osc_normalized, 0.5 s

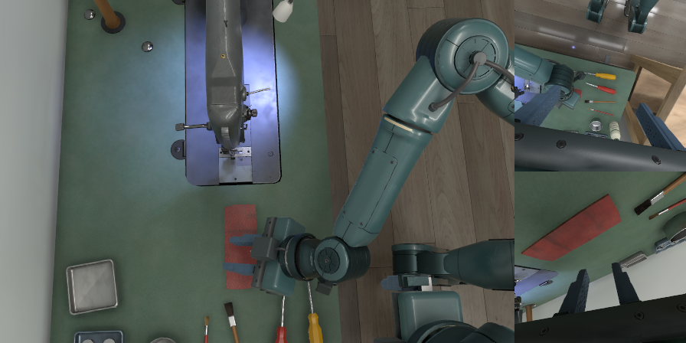R 597 -166 75, 74 -9 -67, 26 95 17, 34. L 413 -53 347, 0 0 -100, 0 100 0, 110. Camera 559 -126 881, -1 -22 -98, -100 4 0

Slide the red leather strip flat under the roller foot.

[-0.065, 0.098, -0.116, -0.151, 0.187, 0.515, 0.38, 0.000, 0.000, 0.000, 0.000, 0.000, 0.000, -1.00]
